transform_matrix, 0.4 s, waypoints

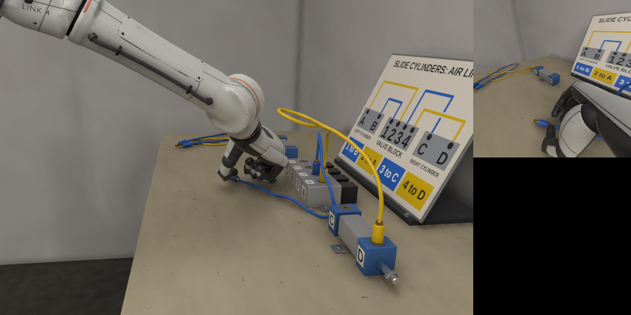R 770 286 19, -21 50 -84, 92 39 1, 9, tips 24 45 154, 25 90 157, 9 61 104, -14 57 94, -30 55 85. Base. Camera 533 -594 332, 24 93 -28, 97 -25 0
matrix: -0.328 0.922 -0.208 0.770 0.771 0.388 0.504 0.286 0.545 0.005 -0.838 0.019; gripper: 0.009; thumb: 0.024 0.045 0.154; index: 0.025 0.090 0.157; middle: 0.009 0.061 0.104; ring: -0.014 0.057 0.094; little: -0.030 0.055 0.085
base: 0.000 0.000 0.000

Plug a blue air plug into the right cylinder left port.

matrix: -0.341 0.915 -0.217 0.760 0.766 0.404 0.500 0.306 0.545 0.004 -0.838 -0.002; thumb: 0.025 0.045 0.154; index: 0.025 0.089 0.157; middle: 0.008 0.062 0.105; ring: -0.014 0.057 0.093; little: -0.030 0.056 0.084
